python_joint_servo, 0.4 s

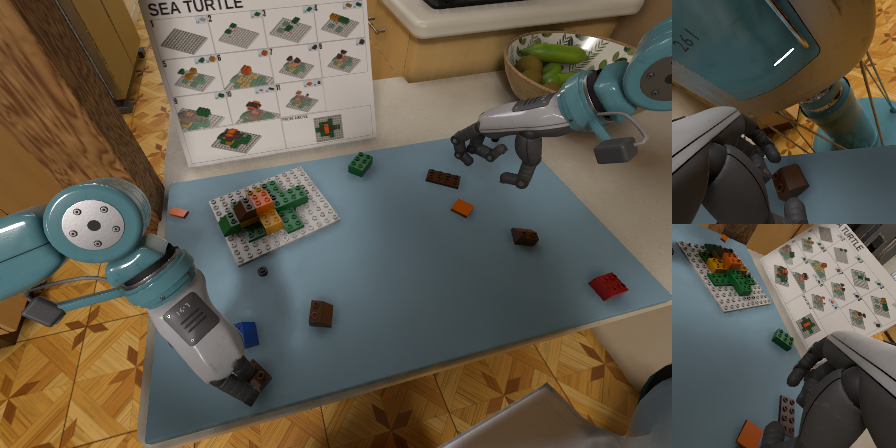R joints 65 104 -54 129 92 -45 5, 432 -377 137, 0 0 -100, 91 42 0, 26, tips 16 18 106, 17 75 107, 7 44 74. L joints 89 28 -86 112 111 -80 -72, 343 48 58, -1 0 -100, 89 46 0, 26, tips 16 -18 106, 16 -75 107, 6 -44 74. Torso joints 172. Base. Head -24 52. Camera 198 -31 471, 56 -25 -79, -41 -91 0
right.servo_j([1.128, 1.810, -0.936, 2.258, 1.600, -0.787, 0.088])
right.gripper.move(0.026)
right.move_thumb(0.016, 0.018, 0.106)
right.move_index(0.017, 0.075, 0.107)
right.move_middle(0.007, 0.044, 0.074)
left.servo_j([1.555, 0.484, -1.496, 1.948, 1.938, -1.390, -1.253])
left.gripper.move(0.026)
left.move_thumb(0.016, -0.018, 0.106)
left.move_index(0.016, -0.075, 0.107)
left.move_middle(0.006, -0.044, 0.074)
torso.move(0.172)
base.move(0.000, 0.000, 0.000)
head.move(-0.419, 0.909)

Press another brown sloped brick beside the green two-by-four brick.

right.servo_j([1.128, 1.820, -0.946, 2.253, 1.615, -0.773, 0.063])
right.move_index(0.016, 0.076, 0.107)
right.move_middle(0.007, 0.043, 0.074)
left.servo_j([1.550, 0.484, -1.500, 1.952, 1.924, -1.382, -1.253])
left.gripper.move(0.027)
left.move_thumb(0.015, -0.018, 0.107)
